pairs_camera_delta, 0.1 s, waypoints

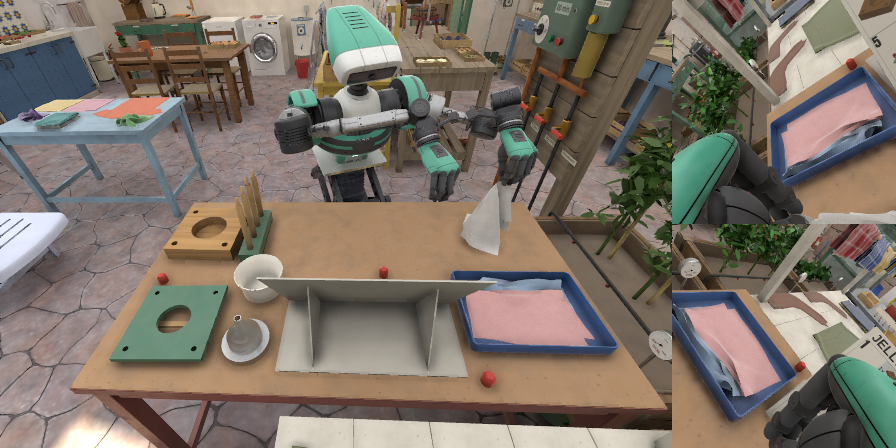R 280 -75 830, 9 84 53, 39 46 -80, 0, tips 13 40 123, 22 48 125, 4 52 124, -13 50 122, -28 53 110. L 470 -119 874, 6 85 52, -12 -52 85, 0, tips 17 -34 124, 21 -48 125, 5 -47 126, -12 -47 122, -28 -49 110. Base. Camera 696, -3 -77 -63

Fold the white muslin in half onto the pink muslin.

R: position x=+3 y=+1 z=+3 thumb thumb_x=+1 thumb_y=+0 thumb_z=-1 index index_x=+1 index_y=+5 index_z=+1 middle middle_x=+0 middle_y=+2 middle_z=+0 ring ring_x=+0 ring_y=+3 ring_z=+0 little little_x=+0 little_y=+2 little_z=+0 | L: position x=+3 y=+1 z=+1 thumb thumb_x=+0 thumb_y=-17 thumb_z=-6 index index_x=-1 index_y=+10 index_z=-4 middle middle_x=+0 middle_y=+5 middle_z=-3 ring ring_x=+0 ring_y=-1 ring_z=+0 little little_x=+0 little_y=+0 little_z=+0 | base forward=+0 left=+0 turn_left=+0.0
